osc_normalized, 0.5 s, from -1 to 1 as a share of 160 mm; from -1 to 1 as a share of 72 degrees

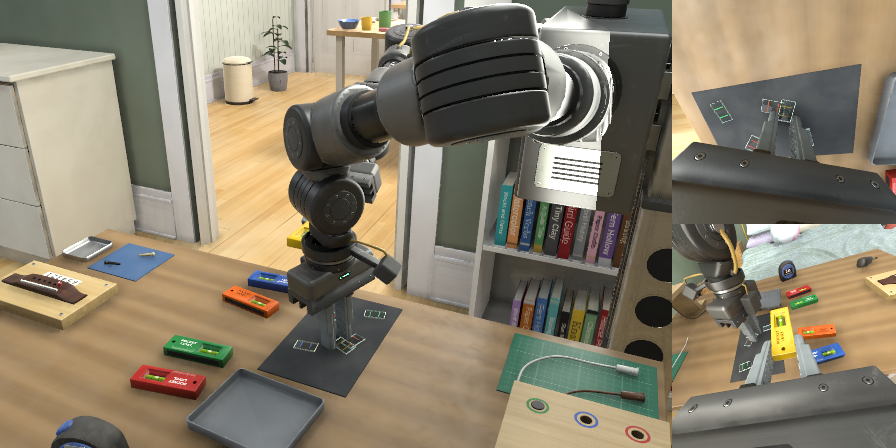R 386 376 891, 1 90 -43, 100 -1 0, 29. L 298 507 795, -3 -7 -100, 39 92 -8, 18. Camera 17 1115 1280, 38 -82 -43, -91 -42 0

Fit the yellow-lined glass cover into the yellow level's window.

[0.000, 0.000, 0.000, 0.000, 0.000, 0.000, 1.00, 0.002, -0.007, 0.067, 0.000, 0.000, -0.017, 0.77]
